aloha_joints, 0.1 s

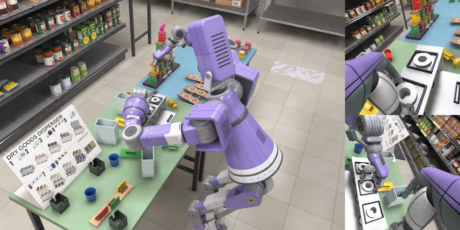R joints 124 66 -75 100 105 -73 -15, 518 -243 311, 0 0 -100, 64 77 0, 35, tips 15 12 124, 15 81 125, 6 44 74, -10 40 66. L joints 98 22 -75 93 66 -58 35, 521 -91 131, -21 -22 -95, -77 64 2, 25, tips 15 -19 124, 16 -73 125, 6 -45 62, -10 -43 55. Torso joints 390. Base. Camera -240 1123 1248, 34 -69 -63, -89 -46 3
[1.706, 0.388, -1.312, 1.631, 1.155, -1.010, 0.610, 0.26, 0.015, -0.019, 0.124, 0.016, -0.073, 0.125, 0.006, -0.045, 0.062, -0.010, -0.043, 0.055, 2.171, 1.156, -1.317, 1.748, 1.840, -1.268, -0.266, 0.36, 0.015, 0.012, 0.124, 0.015, 0.081, 0.125, 0.006, 0.044, 0.074, -0.010, 0.040, 0.066, 0.390, 0.000, 0.000, 0.000]

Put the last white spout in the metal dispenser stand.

[1.704, 0.386, -1.313, 1.626, 1.156, -1.009, 0.608, 0.11, 0.015, -0.020, 0.124, 0.016, -0.071, 0.125, 0.006, -0.045, 0.062, -0.010, -0.043, 0.055, 2.171, 1.155, -1.317, 1.747, 1.839, -1.267, -0.267, 0.36, 0.015, 0.012, 0.124, 0.015, 0.080, 0.125, 0.006, 0.044, 0.074, -0.010, 0.040, 0.066, 0.390, 0.000, 0.000, 0.000]
